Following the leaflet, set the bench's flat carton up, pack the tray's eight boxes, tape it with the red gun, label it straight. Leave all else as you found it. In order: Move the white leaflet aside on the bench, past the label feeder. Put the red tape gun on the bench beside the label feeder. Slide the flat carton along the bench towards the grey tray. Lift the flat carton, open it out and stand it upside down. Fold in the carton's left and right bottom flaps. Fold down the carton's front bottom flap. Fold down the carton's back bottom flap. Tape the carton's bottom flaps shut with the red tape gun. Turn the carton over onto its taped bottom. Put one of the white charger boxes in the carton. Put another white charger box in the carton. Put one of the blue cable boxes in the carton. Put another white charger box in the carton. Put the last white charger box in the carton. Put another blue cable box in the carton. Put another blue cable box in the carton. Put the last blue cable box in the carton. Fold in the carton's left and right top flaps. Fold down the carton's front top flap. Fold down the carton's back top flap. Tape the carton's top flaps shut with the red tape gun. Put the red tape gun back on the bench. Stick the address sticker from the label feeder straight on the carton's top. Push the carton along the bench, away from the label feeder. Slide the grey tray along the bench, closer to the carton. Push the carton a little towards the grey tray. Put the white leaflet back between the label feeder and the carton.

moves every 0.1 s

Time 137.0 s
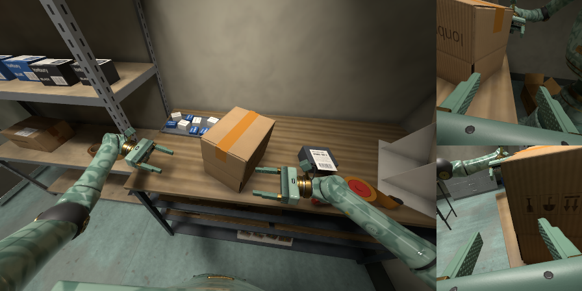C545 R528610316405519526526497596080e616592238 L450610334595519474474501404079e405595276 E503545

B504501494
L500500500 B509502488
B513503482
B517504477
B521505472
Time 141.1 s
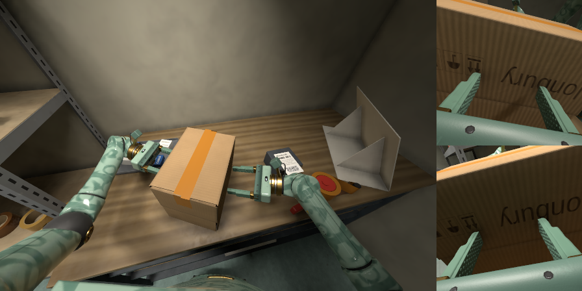C545 R507610317405519525526500597080e589611237 L457610331595519475475500403079e407599272 E503545

hold
hold
L500500500
hold
hold
R501500499
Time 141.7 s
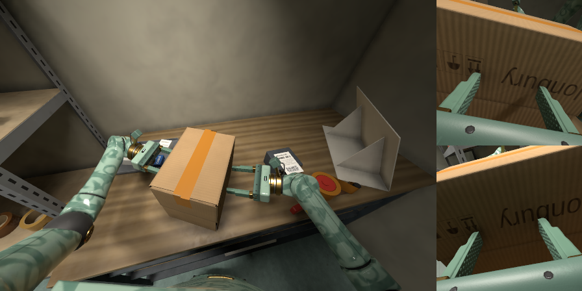C545 R507610317405520525526500597080e589611238 L457610331595519475475500403079e408599272 E503545

hold
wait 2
R499499500 L501500499
R496499501 L503500498
R494500501 L505499498
R494500501 L506499498
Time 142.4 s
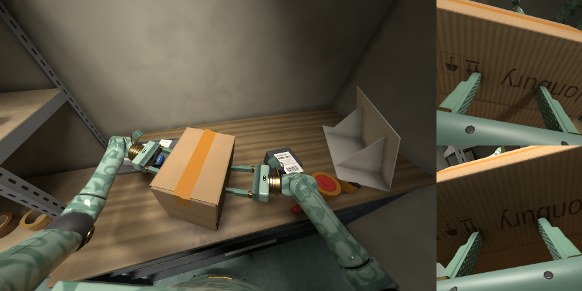C545 R506610318405520525526500597080e588611238 L458610330595519475475500403079e408600272 E503545

R495500501 L506500498
R494500501 L507500498500501500500
hold
R495500501 L506500498
hold
hold
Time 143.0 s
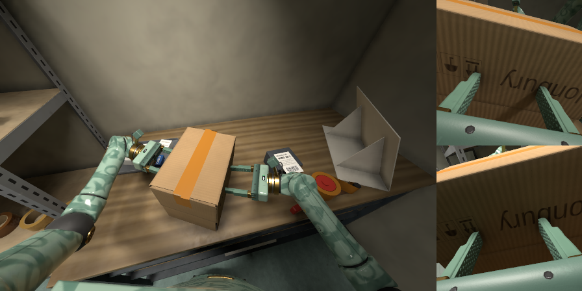C545 R506610318405520525525500597080e588611239 L459609330595519475475500403080e408600272 E503545

R494492501497501502500 L506493497496500500500
R493478501490501505500 L508479496489500500500
R496470500485501508500 L510471495484500501500
R501471499484502509500 L514472494482500501500
R504474498484502509500 L517475493482500500500
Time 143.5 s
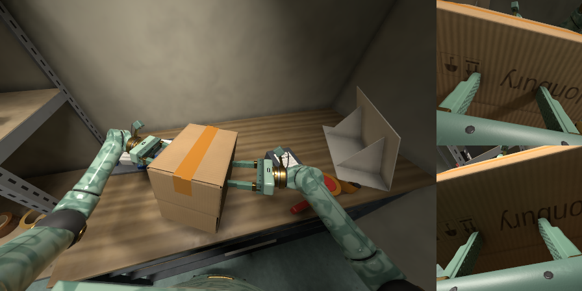C545 R508598317403514521524522595081e592608242 L461598329595514473476477406080e404597273 E503545

R506474498484503509500 L517475493482499499500
R507479498484503509500 L516479493482499499500
R507487498484504509500 L515488493482499499500
R508495498484504509500 L515495493482498499500
R508499497484505509500 L515498493482498498500
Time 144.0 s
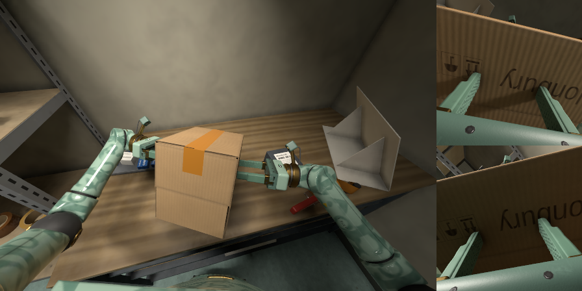C545 R513591315402505520520549585080e598606240 L466592328596506474480450416080e402597271 E503545

R508500497484505509500 L515499493482497498500
R509500497484505509500 L514498494482497498500
R507500498484505508500 L511499494482497499500
R502500500484505507500 L506499496483496499500
R498500501484505507500 L504499496483496500500
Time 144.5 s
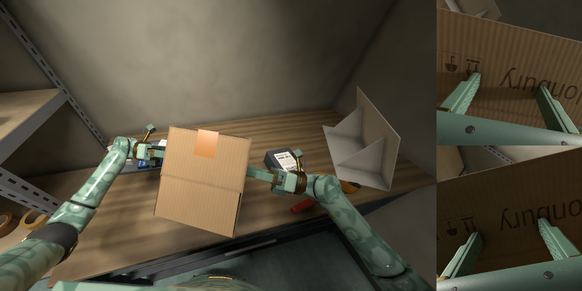C545 R517591314404495527514576564080e600606234 L470592326598497482486424437080e401600266 E503545

R496501501483505506500 L504499496482497500500
R496501500483504505500 L505499496482498501500
R496501501483504505500 L506499497482498501500
R495501501482504505500 L506499497482497501500
R495502501482505504500 L505498496482497501500
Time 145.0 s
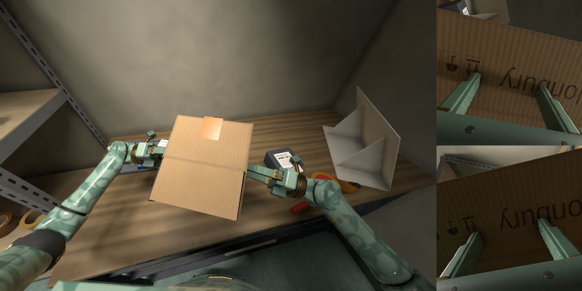C545 R517591314406493534506593537081e602604231 L470592325599496490492407464080e397599262 E503545

R496502500482505503500 L505498496482497502500
R496502500483504503500 L506498496483497502500
R496502501482504503500 L506498497483496502500
R496502501482504502500 L505498497482496502500
R495502500482504501500 L504497497482496502500
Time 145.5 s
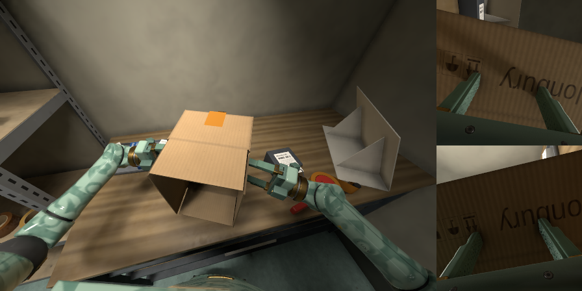C545 R518591314409497541499600506081e607601231 L470592325600500498500400495080e391597258 E503545

R493503501482504501500 L502497497483497503500
R492503501482503502500 L501497498483497503500
R491503501482502502500 L501498499483498502500
R491503501482501501500 L501498499482498502500
R492503501481500501500 L501497499482499503500
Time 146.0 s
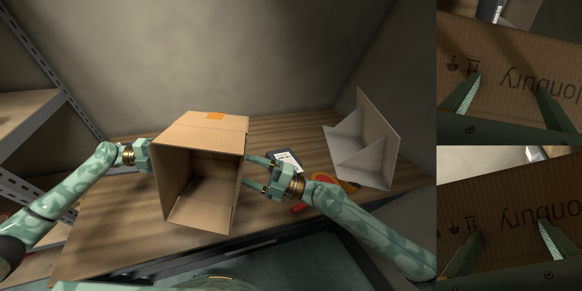C545 R515591315410504544492596474081e614593237 L467592325600508502507404526080e385591257 E503545

R492503501482499502500 L501497499482500502500
R492503501482498502500 L501497500482500502500
R492503502482498502500 L500497500482500502500
R491503501482498502500 L500497499482500502500
R491503501482498502500 L500497500482500501500
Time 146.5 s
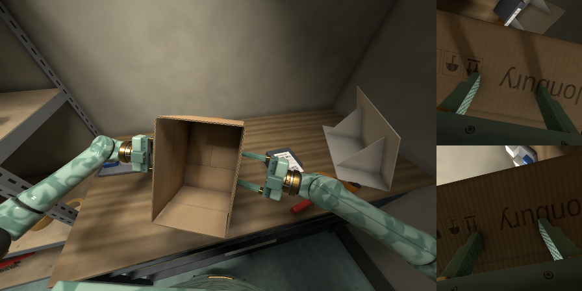C545 R512591315409511540486582445081e617588244 L464592325599515497514418555080e380584260 E503545

R491502501481498502500 L500497500482500501500
R491502501481498502500 L501497500482499502500
R491502500482498503500 L501497500482499502500
R490505500482497503500 L500500500482499501500
R490509500482497503500 L500505501481499501500
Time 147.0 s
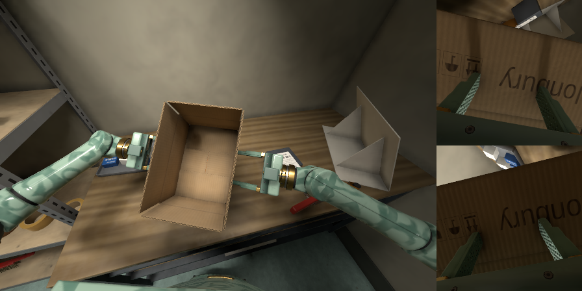C545 R510592317407516533482559421081e617586250 L462593325598518492518441579080e378579264 E503545

R490517500482498503500 L500514501481499502500
R490524500483498503500 L501522501482499502500
R490530500483498503500 L501528501482498501500
R489531500482498504500 L500530501482498502500
R489532500482498504500 L500530501482498502500
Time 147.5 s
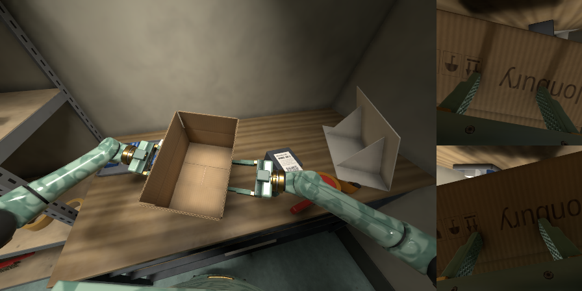C545 R507605318405519526480529406081e612590252 L459606326597520485520471593080e381580267 E503545

R490532500482498504500 L501530501482498502500
R492531499482498504500 L503530501482498502500
R493531498483499504500 L504531500482498502500
R494525498486499503500 L505524500485498502500
L506512500
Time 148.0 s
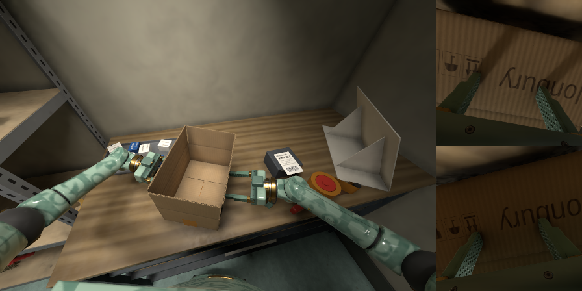C545 R506620318404519520480500402081e605596252 L458620326596519480520499598080e388586270 E503545

R495502499
L505500499
hold
Le502505497
R494500499 L505500500
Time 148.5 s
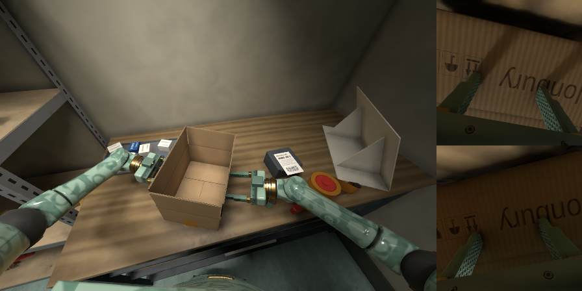C545 R506621318404519520480500402081e605596252 L458620326596519480520500598080e389587270 E503545

R494502498 L505503500
R494504498 L505505500e505508498
R494504498 L505505500e507509497
R495504499 L506504500e506508497
R495503499 L506503500e505507497
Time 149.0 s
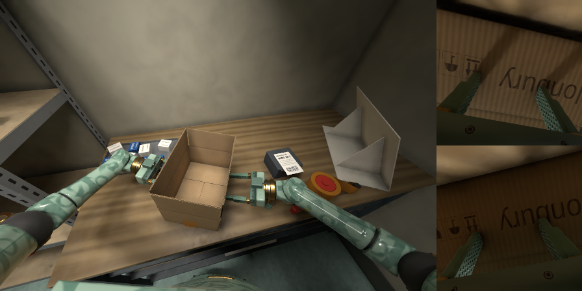C545 R506623318404519520480500402081e604598251 L458622326596519480520499598080e391590269 E503545

R494503498 L505504500e505508497
R500500500500500500500 L500498500500500500500e499498501
hold
R500499500
hold
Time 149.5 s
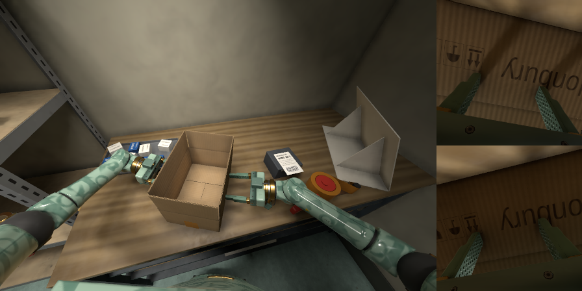C545 R506623318404519520480500402080e604598251 L458622326596519480521499598080e392590270 E503545

hold
hold
R506498498 L496499500500500500490
R512493497 L492496501e499500499
R517474497502499499500 L487483502e496500496
R518455496506496498500 L485471502501500500500e492497495
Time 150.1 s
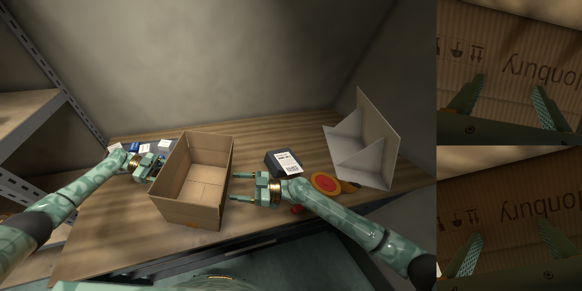C545 R510618317404519520480501402080e608595250 L455619327596519480520500598070e391590269 E503545

R518457496514491494500 L482466502507502502500e488490497
R516472497521486491500 L482469501514505505500e486485500
R515483499525483490500 L483480501519507506500e489487501
R514488499526482490500 L484491501521508507500
R514490499526483490500 L484497501522509507500
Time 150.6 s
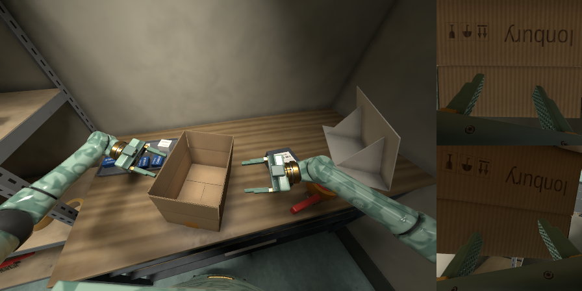C545 R519604316404529506506538408080e615585254 L446607328592533478530477593070e385584268 E503545

R515491499526482490500 L485498500522510507500
R515492498525482490500 L485499500522510507500
R514491499525482490500 L484499500522510507500
R514490499525482490500 L484499501521511507500
R515491499524481490500 L484499500520512508500
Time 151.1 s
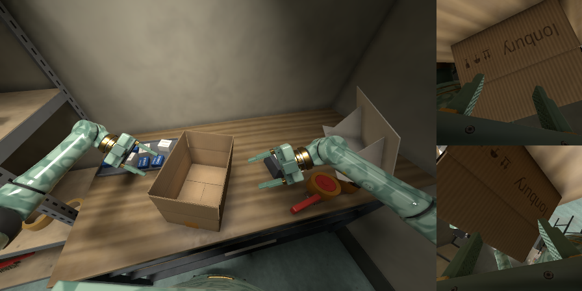C545 R526600315411544495538569438080e617579259 L438607328584551479548451573070e382581268 E503545

R516491500523481490500 L484498501520513508500
R516491500523481490500 L484498501520513508500e499498500
R516491500523480490500 L484498501519514508500e498497499
R516491500523480489500 L484498501518514508500e495494499
R516490501523479489500 L483498501518515508500
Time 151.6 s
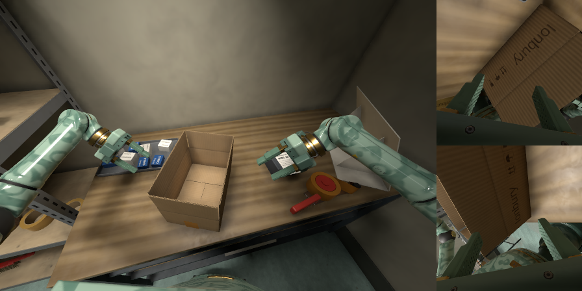C545 R535595315425566489566575495080e618573263 L429606329569570483571438534070e380578268 E503545

R517490501522479488500 L483498501518515508500
R517490501521479488500 L483498501517516508500
R517490501520479488500 L483498501517516509500
R517490502520478487500 L483497502516517509500
R518490502519478486500 L483497501515517509500
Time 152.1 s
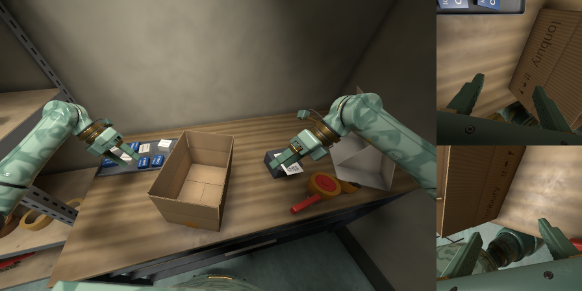C545 R544590316445584494571550550080e619566267 L419605330553584489584446491070e378576267 E503545

R518489502518478486500 L482497502515517509500e500501498
R518489502518478485500 L482498501515518510500e501503498
R518489502517478484500 L482497502514518510500e500502498
R519488502515478483500 L482497502512518511500e499500499
R520487503515477483500 L482496502512519511500e498499498
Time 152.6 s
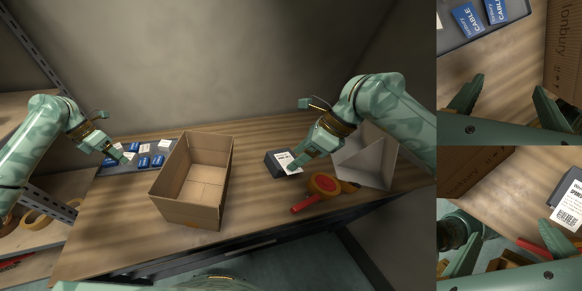C545 R554584318471595506551510585080e620560269 L410604331535594498582469452070e378577265 E503545

R519487503514477482500 L482496501512519511500e495496496
R519487502513478481500 L482496501511519511500
R519486502512479481500 L482496502509519511500
R516489502509483484500 L486497502507516510500e498499497
R512492502507487488500 L490498501506511507500
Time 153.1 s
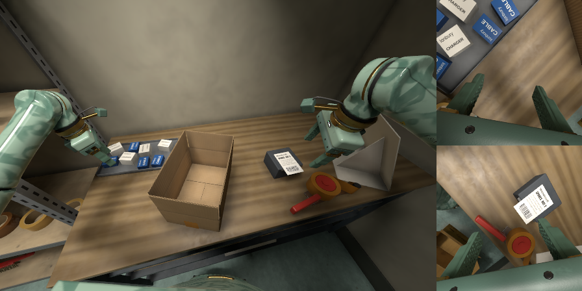C545 R564577319497597523512478597080e621554270 L401602332517598507563494423070e376576264 E503545

R506496501504493493500 L495499500503506504500
R502498500
hold
hold
B500500499
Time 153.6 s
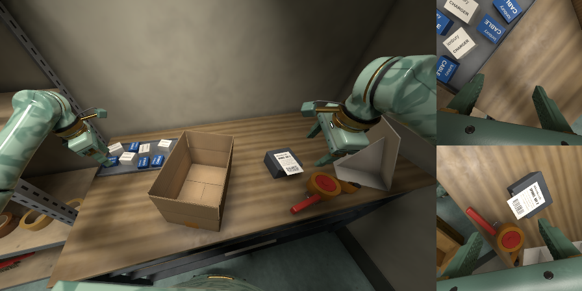C545 R565576320501596526504474596080e621553270 L399602332514599509559499419070e376576263 E503545

B499500491
B496501475
B493502458
B491502445
B490502436
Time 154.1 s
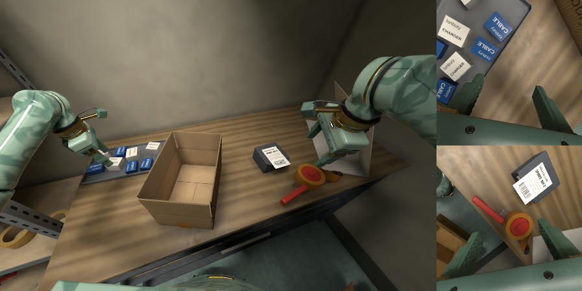C545 R565576320501596526505474596080e621553270 L399602332514599509559498419070e376576263 E503545

B490503433
B490503437
B491502444
B494501458
B496501475
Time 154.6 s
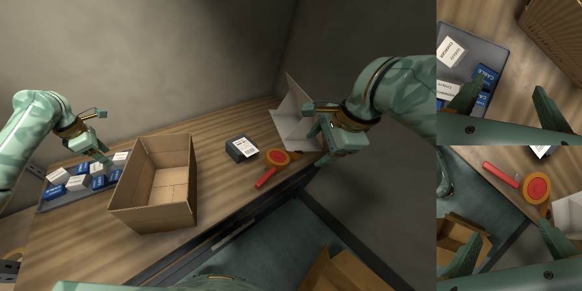C545 R565576320501596526505474596080e621553270 L399602332514599509559499419070e376576263 E503545

hold
hold
hold
hold
hold
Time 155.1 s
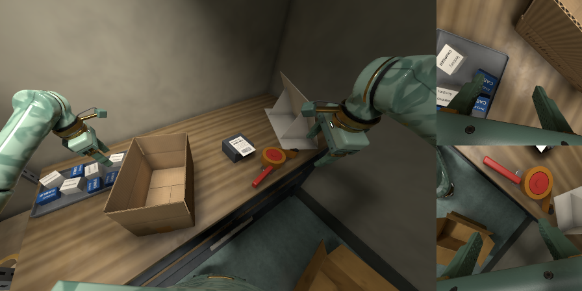C545 R565576320501596526505474596080e621553270 L399602332514599509559499419070e376576263 E503545

hold
hold
hold
L501500501500502500500
L501500502500505501500e498495502
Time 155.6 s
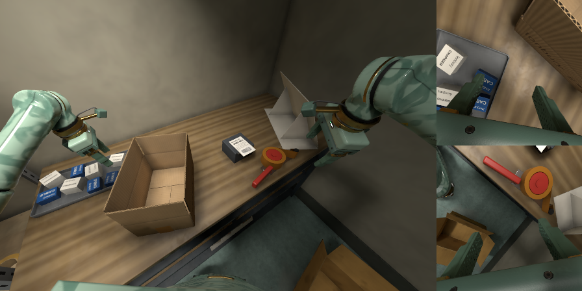C545 R565576320501596526505474596080e621553270 L399602332514599509558498419070e376576263 E503545

L501501504500508502500e496490503
L499502506501510503500e496487505
L498502509501513503500e495485506
L495503510501516504500e494482506
L490505510501517505500e493479505
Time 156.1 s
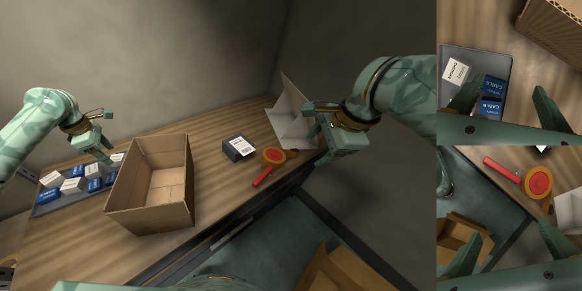C545 R565576320501596526505474596080e621553270 L399603336511599506540501408070e374569266 E503545

L483506510502518506500e492477502
L476507510503519507500e491475500
L467508509503519509500e490474496
L458508507504519510500e490475495
L451507505504519510500e490476491
